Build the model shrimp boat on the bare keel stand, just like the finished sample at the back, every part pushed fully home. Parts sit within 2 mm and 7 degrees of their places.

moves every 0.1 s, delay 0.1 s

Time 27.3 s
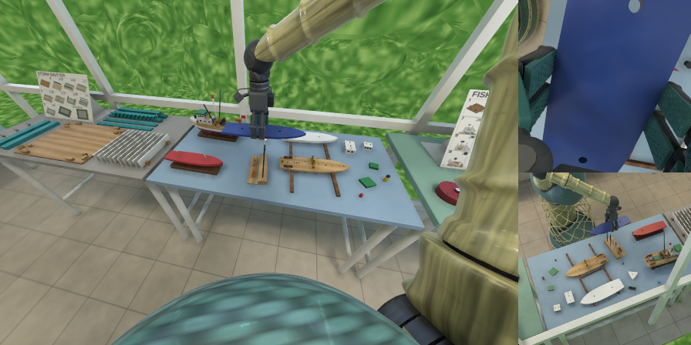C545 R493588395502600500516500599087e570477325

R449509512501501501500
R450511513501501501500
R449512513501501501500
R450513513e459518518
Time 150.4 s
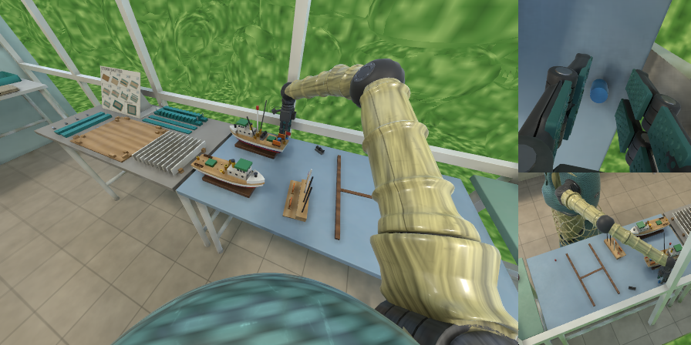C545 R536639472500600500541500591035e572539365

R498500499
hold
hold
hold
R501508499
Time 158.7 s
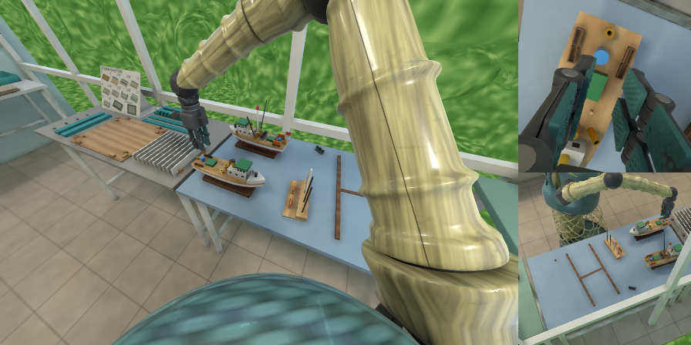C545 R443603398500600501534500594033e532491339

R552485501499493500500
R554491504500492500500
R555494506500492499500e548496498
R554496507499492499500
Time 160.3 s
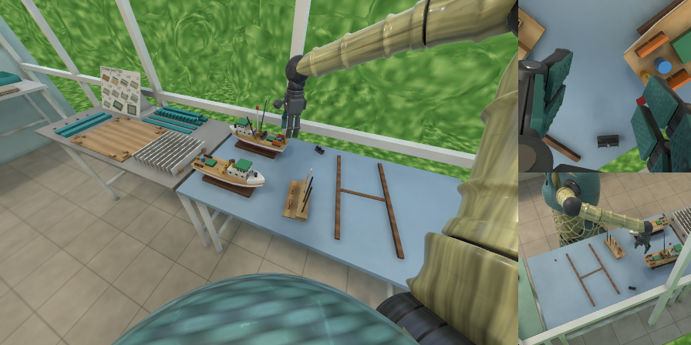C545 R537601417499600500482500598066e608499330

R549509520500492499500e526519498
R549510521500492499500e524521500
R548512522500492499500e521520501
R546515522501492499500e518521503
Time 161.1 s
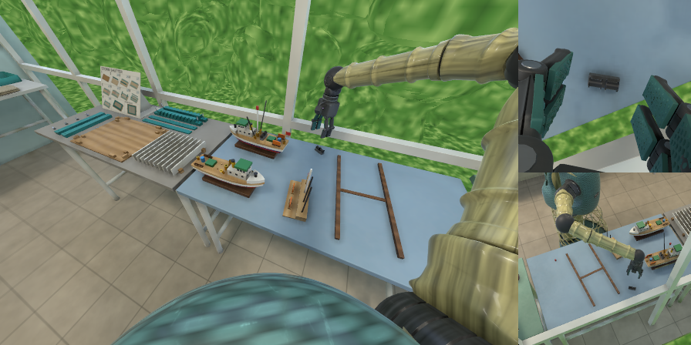C545 R575615436499600499459500591066e623516332

R518545515501494500500e502527514
R510543509501495500500e501525513
R504537505501496499500e499519510
R499521502e499511506
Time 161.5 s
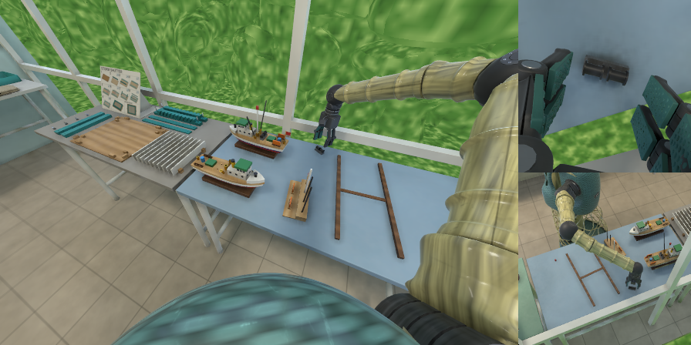C545 R583635442500600499451500587066e624529339

R498506500501499500500e500502501
R499498499
hold
hold
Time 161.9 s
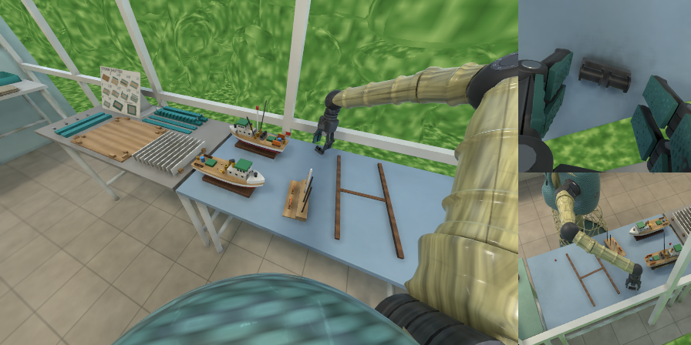C545 R583637442500600500450500587066e624530340

hold
hold
R498499499
hold
hold
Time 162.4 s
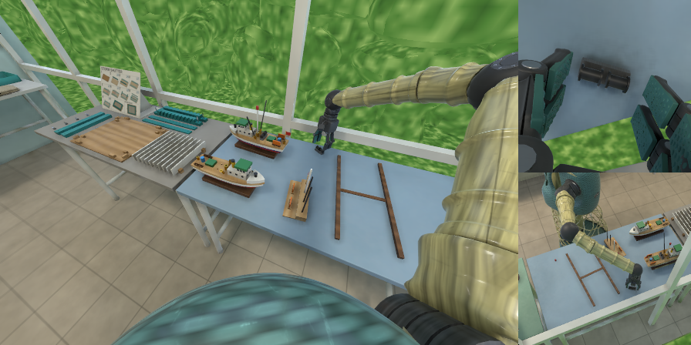C545 R583637442500600500450500587066e624530340

R499499500
hold
R500506500
R501517500
R501523500
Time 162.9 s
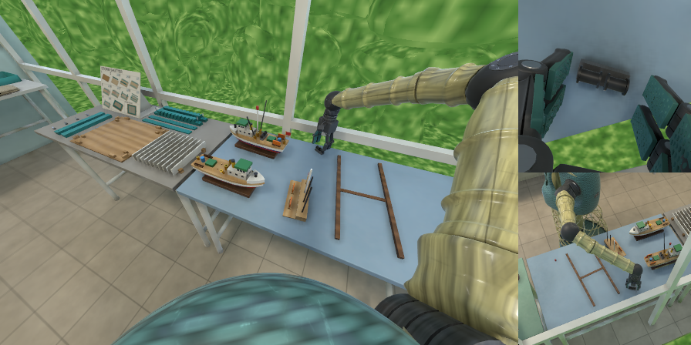C545 R583640442500600500450500587066e623531341

R500522499
R499514499
hold
R500500500
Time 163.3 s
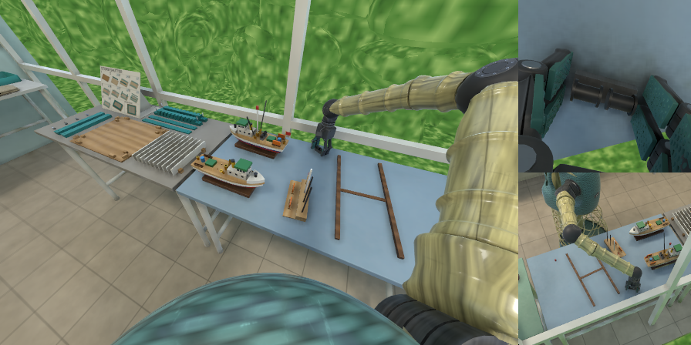C545 R583647442500600500450500587066e623534343

R500499500500500500460
R500500500500500500460
R500499500500500500460
R499499499500500499490
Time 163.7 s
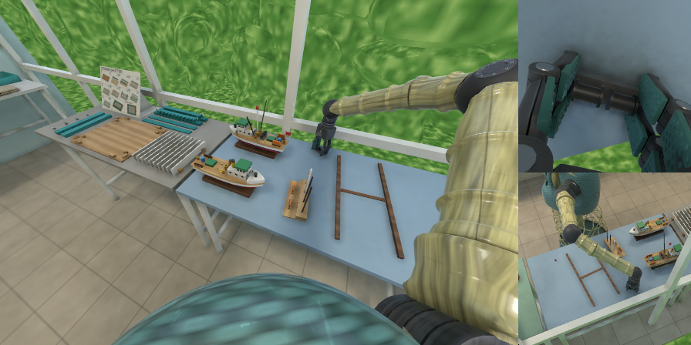C545 R583647442500600500450500587054e623534343

R499499499500500499490
R499499500500500500490
hold
R500500500
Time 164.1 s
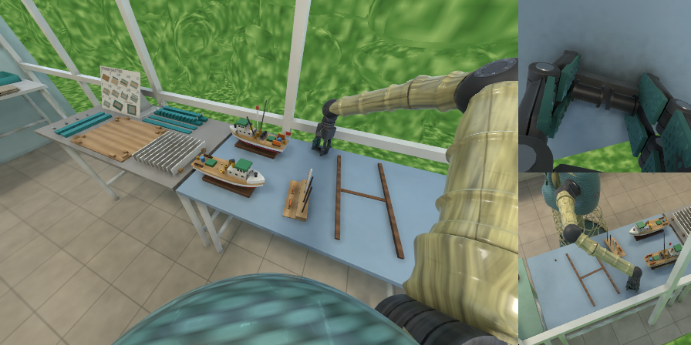C545 R583647442500600500450500587054e622534343

hold
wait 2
R498487494
R497475487500499500500e511487486
R495468477
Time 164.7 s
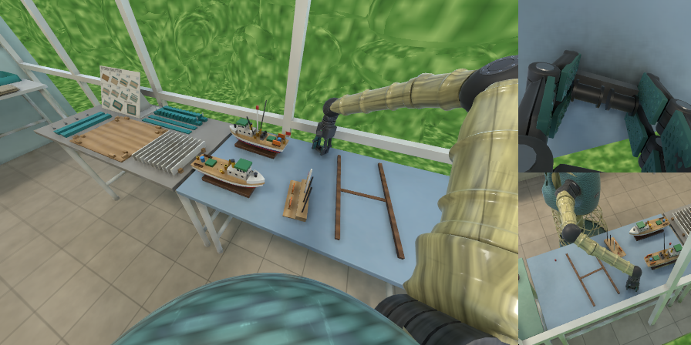C545 R582644440500600500450500587054e623532341

R494468471
R494472473
R494479477
R497489486
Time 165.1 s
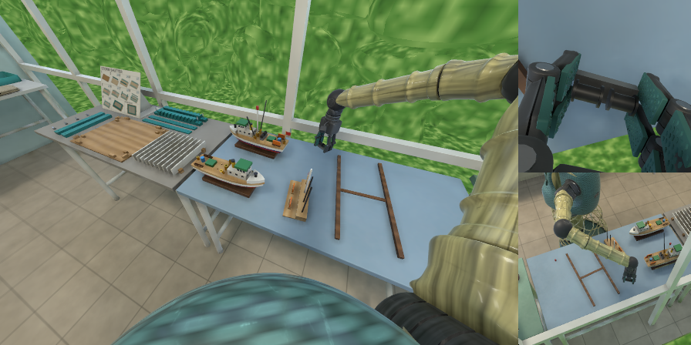C545 R580630428500600501449499586054e630522331

R499496496
R499500500
hold
B499500499
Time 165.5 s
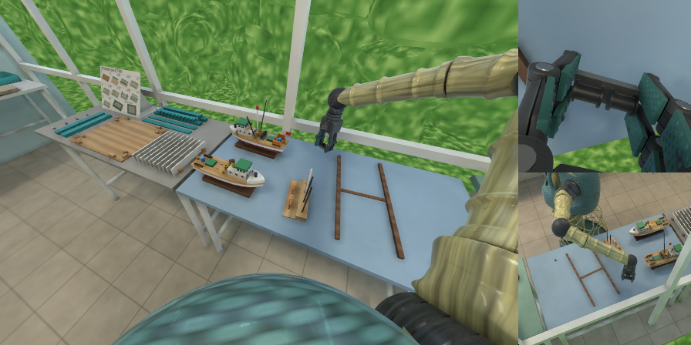C545 R580629427500600500449500586054e630522330

B492500492
B479500479
R501497497 B465501464
R502495495 B454502452
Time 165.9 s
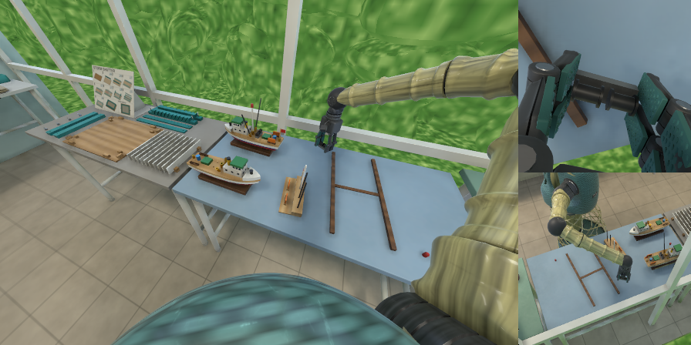C545 R580630426501600499449501586054e629521332

R502496496 B447503446
B445503445
B448503450
B455502458
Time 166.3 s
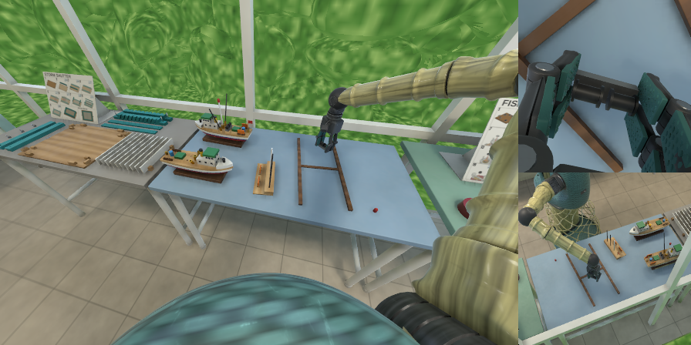C545 R580629427500600500449500586054e631522330

B466501470
R497501502 B481501483
R496502503
hold
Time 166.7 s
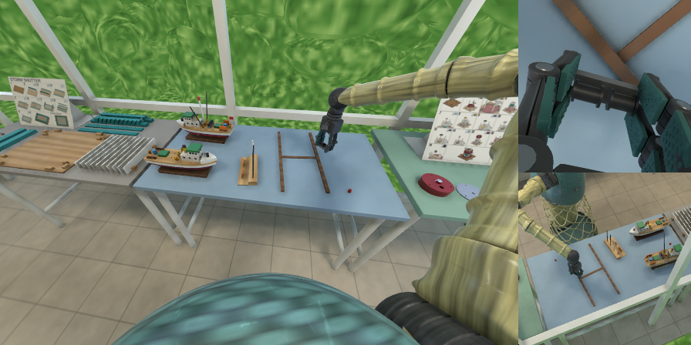C545 R580629427500600500449500586054e631522330

hold
hold
hold
hold
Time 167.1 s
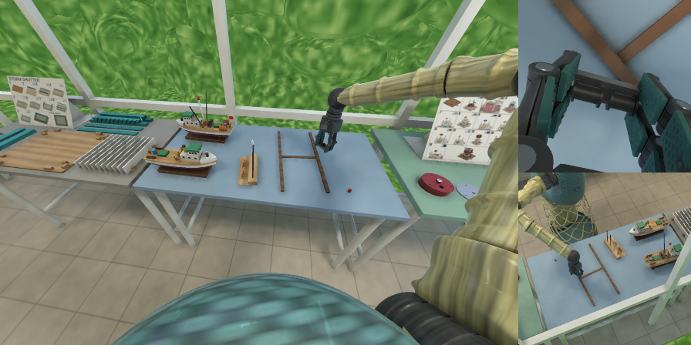C545 R580629427500600500449500586054e630521330

R498485500 B500500500
R494469499500501500500
R482461497500502500500
R469463496500503500500e487481499
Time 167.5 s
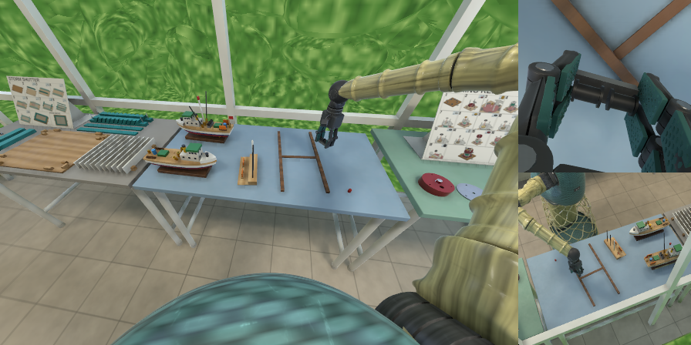C545 R578620427500600500450500587054e630519328

R459469497500504499500e481481503
R454476495500504500500
R451481495500504500500
R450484495500505500500
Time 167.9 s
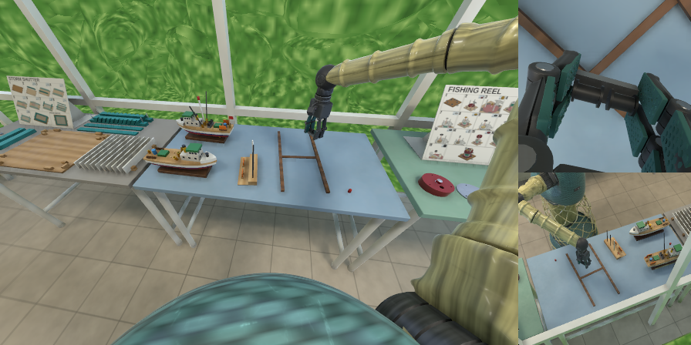C545 R557607425501600501456500590054e618508330

R448487495499505501500e471487510
R448488495500505501500e471490511
R449490495500505500500e469489510
R448490494500505500500e467489510
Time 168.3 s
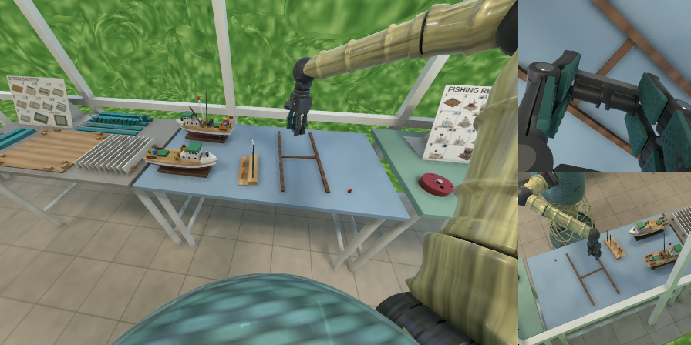C545 R534602423501600500464500593054e604502335

R448491494500505501500
R448492494500505501500
R449493495500505500500
R448493495500505500500
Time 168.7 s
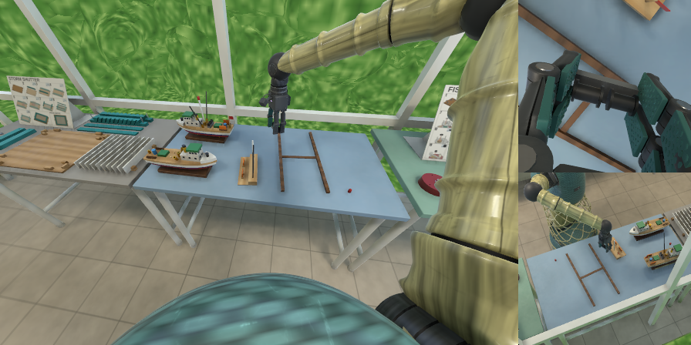C545 R511599420501600500471500596054e588497339

R447493494500506501500e464496508
R448493494500506501500e464497507
R449494495500505501500e462497506
R448495495500505500500e460498505
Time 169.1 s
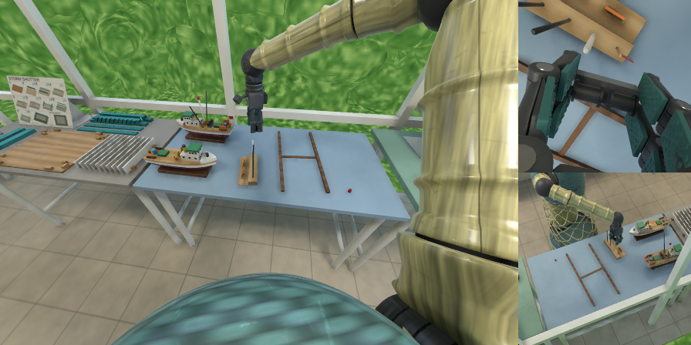C545 R488596418500600500479501598054e570495342

R448496495500506500500e460499505
R448496495501506500500e460500504
R448496494501505501500e459501502
R448497494500505501500e458503501
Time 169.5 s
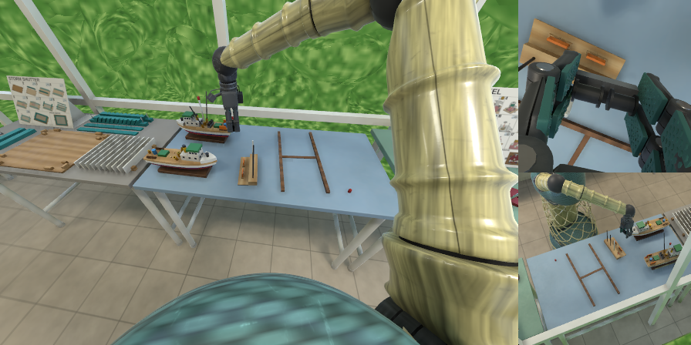C545 R465594416501600500488500599054e552495344

R447498495500505500500e458505502
R448499495501505500500e458507502
R448501495500506501500
R448501494500506501500
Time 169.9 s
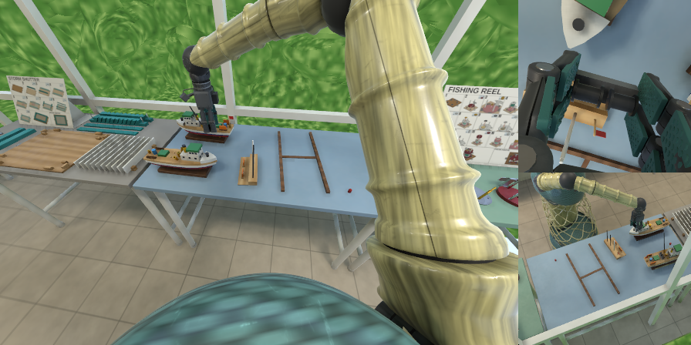C545 R444593414501600500495500600054e537497345

R448503494501505500500
R448505495501504500500
R449509495500504501500
R450513495500505501500
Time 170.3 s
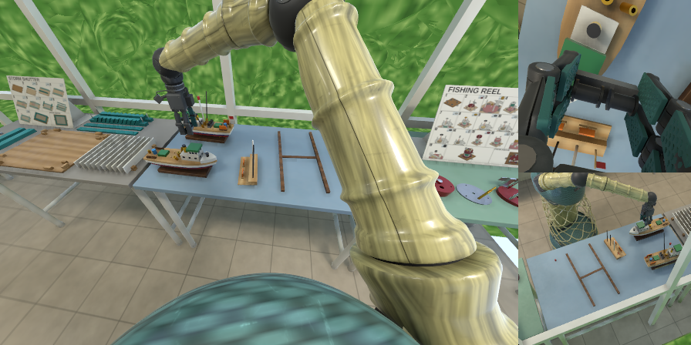C545 R418596412501600499504501600054e512505344

R453519495501505501500e460526501
R457527495501504500500
R466536497501504500500
R475543498501504501500
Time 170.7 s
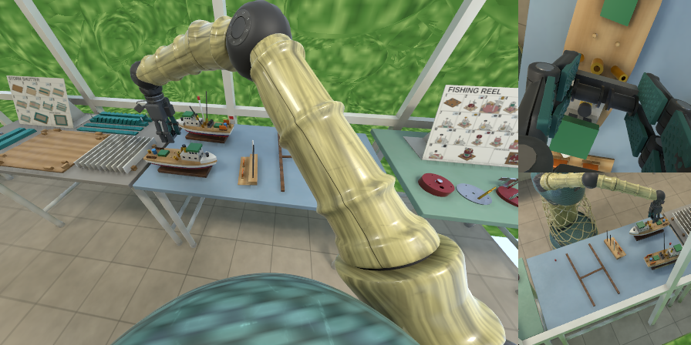C545 R400608410501600499511500599054e495518344

R487542498500503501500
R495535499500502501500
R500520500
R501505500501501500500
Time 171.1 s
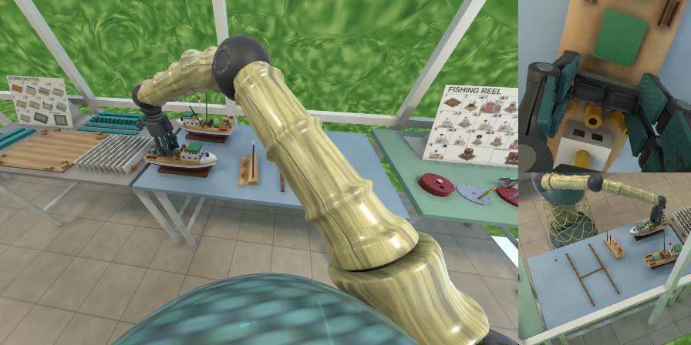C545 R395622409500600499514501599054e490526345

R501499500
hold
hold
hold
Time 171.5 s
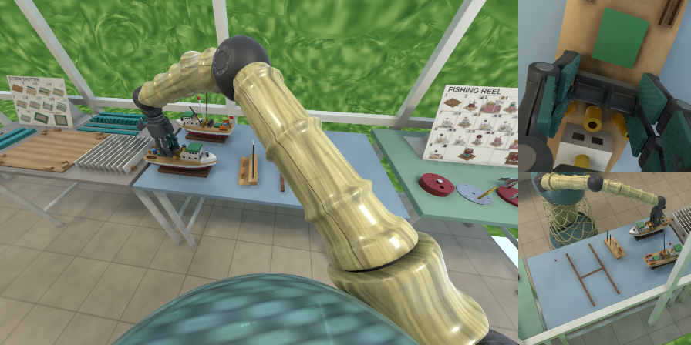C545 R396622409500600500515500599054e490526345

hold
R501500500
hold
R501500500
hold
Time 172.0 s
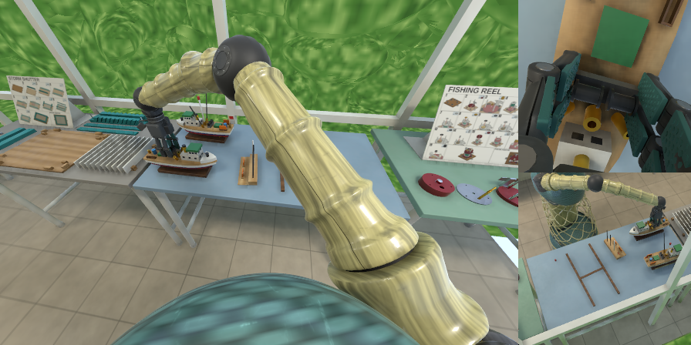C545 R396622409500600500515500599054e490526346

hold
R500501499
R501504498
R501505498
R500505500
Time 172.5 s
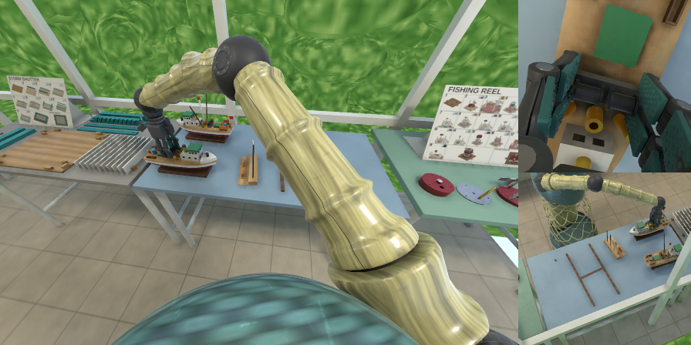C545 R396624409500600500515500599054e490526346

R500507500
R500508500
hold
R500502499
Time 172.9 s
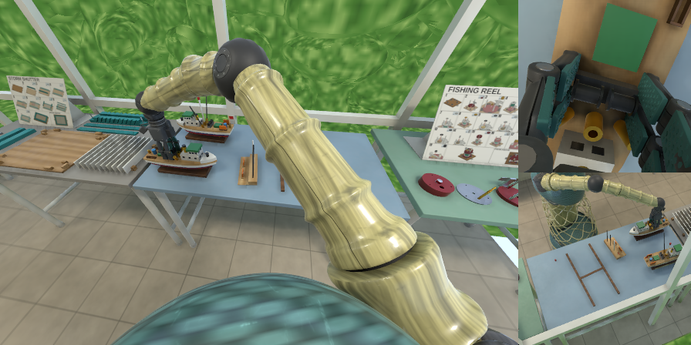C545 R396626409500600500515500599054e490527346

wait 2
R500501500
R500499500500500500510
R500499500500500500509
hold
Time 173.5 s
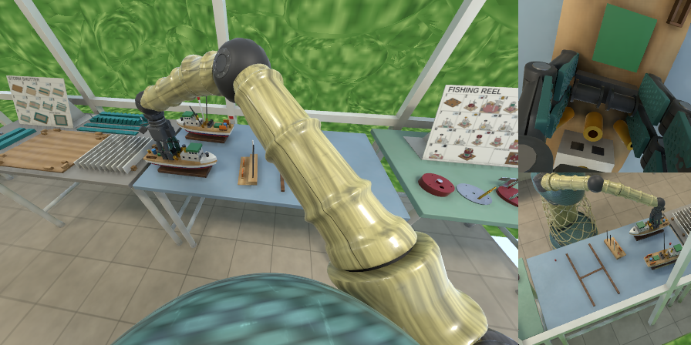C545 R396626409500600500515500599063e490527346

hold
R500497499
R500483499e504494500
R502467500500499500500
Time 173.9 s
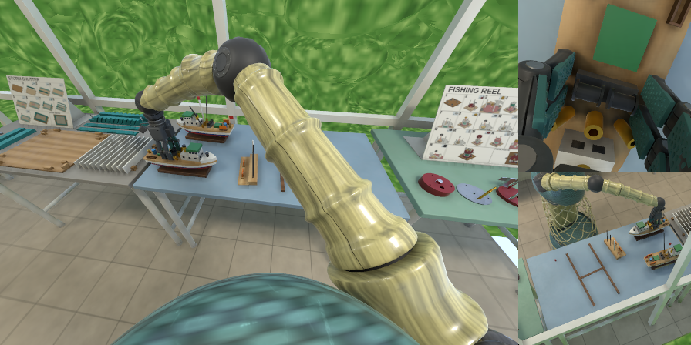C545 R396623409500600500515500599063e491525346

R510459501
R521459500500498500460
R535467500500497500500
R546476502499498500500
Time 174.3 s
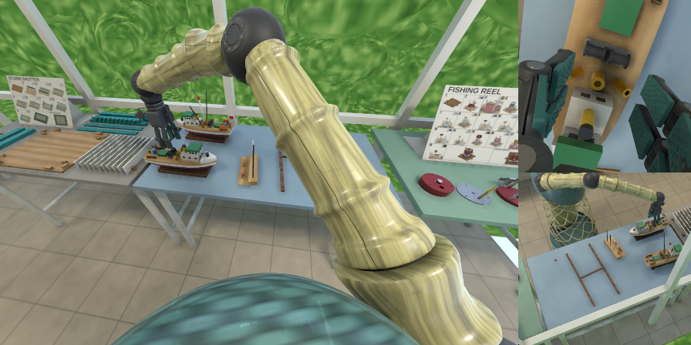C545 R405606409500600501512499599047e500513344

R551483502499498500500e545473503
R552488502499498500500e546476502
R553490502500498499500e545478500
R553491502500497499500
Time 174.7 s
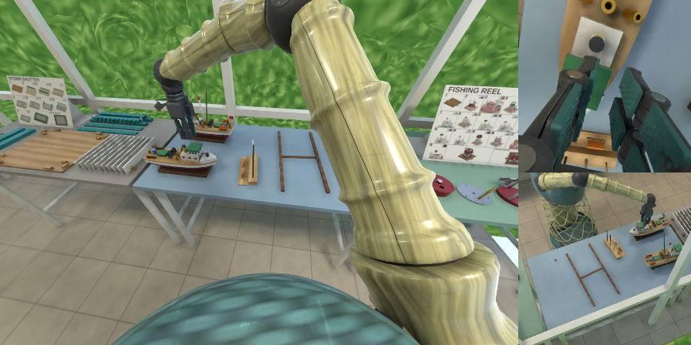C545 R428600410500600501509499600023e520501344

R554492501
R554493502499498500500
R554494502499497499500
R553495502499497499500e544490497
